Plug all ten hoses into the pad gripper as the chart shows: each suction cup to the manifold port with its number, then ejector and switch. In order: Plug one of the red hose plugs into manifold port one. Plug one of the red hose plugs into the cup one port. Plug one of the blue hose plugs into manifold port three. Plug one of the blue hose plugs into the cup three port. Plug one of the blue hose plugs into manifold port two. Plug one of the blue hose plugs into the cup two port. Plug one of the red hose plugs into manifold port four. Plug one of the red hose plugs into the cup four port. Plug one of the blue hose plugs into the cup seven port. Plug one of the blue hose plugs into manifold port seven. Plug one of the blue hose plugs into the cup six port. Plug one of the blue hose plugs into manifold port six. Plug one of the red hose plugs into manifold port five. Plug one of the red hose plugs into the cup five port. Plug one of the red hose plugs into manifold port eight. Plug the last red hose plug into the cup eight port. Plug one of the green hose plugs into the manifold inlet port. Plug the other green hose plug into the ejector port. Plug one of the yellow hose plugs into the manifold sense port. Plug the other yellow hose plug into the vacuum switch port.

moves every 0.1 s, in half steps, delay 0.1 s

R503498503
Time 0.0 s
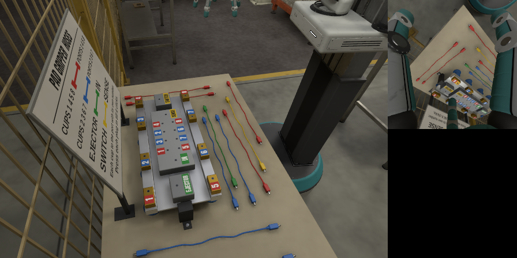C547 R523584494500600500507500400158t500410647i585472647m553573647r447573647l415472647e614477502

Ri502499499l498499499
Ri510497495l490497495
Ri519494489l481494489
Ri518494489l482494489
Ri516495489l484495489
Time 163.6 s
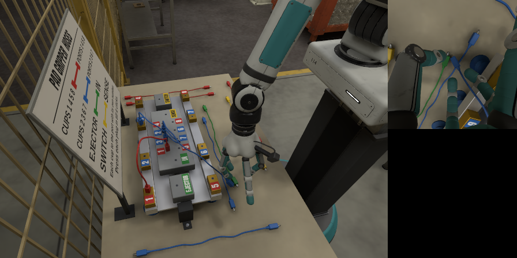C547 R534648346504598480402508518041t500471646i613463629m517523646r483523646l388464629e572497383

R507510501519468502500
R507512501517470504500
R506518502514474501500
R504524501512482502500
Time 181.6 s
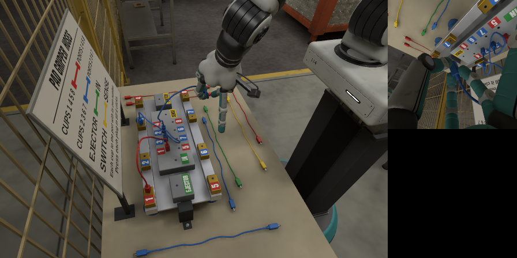C547 R509602381478591534403476503016t500486646i612463629m511513648r488513648l387463629e594481396

R450494470487522528500m474496488r526495488
R447498470486524527500
R446498469484524526500m474496488r526495487
R447498467484522526500m473495487r527495486
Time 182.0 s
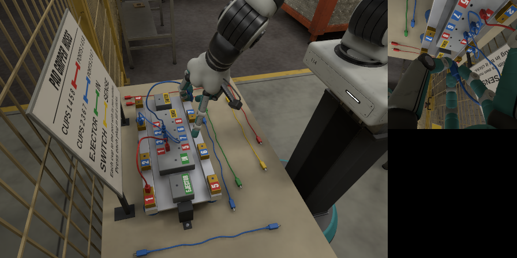C547 R498600374466588532412458522016t500486646i612463629m511512647r488513648l387463629e590483394

R444498465485520524500
R438502462485518521500r528495486
R433512461488514518500m472495486
R432528460491508514500
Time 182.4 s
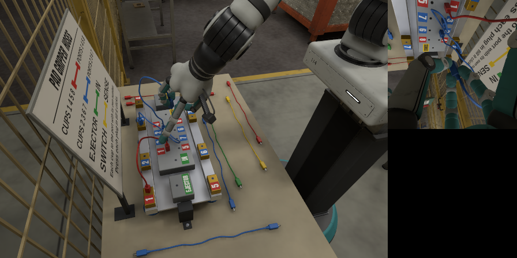C547 R485600366456585529425447540015t500486646i612463629m511512647r489512647l387463629e584487389

R433546459m471495486r529494486
R441564465r529494485
R455576473500500500500m471495485r530494485
R471582484m470495485
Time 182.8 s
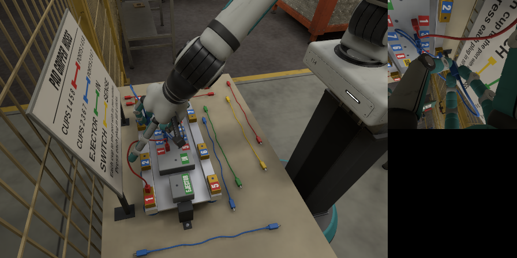C547 R470610357452583528430445545015t500486646i612463629m511512647r489512647l387463629e572498382

R485580493r531494484
R496572499m470495484
R499558502m469495484
R502542504r532494483
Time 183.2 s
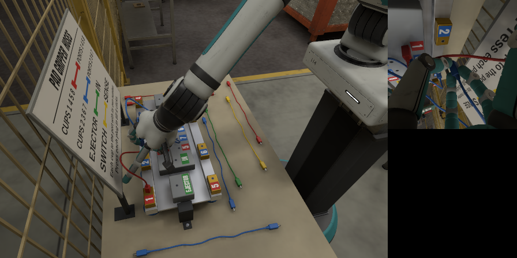C547 R466627355452583528430445545015t500486646i612463629m511512647r489512647l387463629e563509377

R502526504m469495483r532493483
R502510504m468494483
Rr533493482
hold
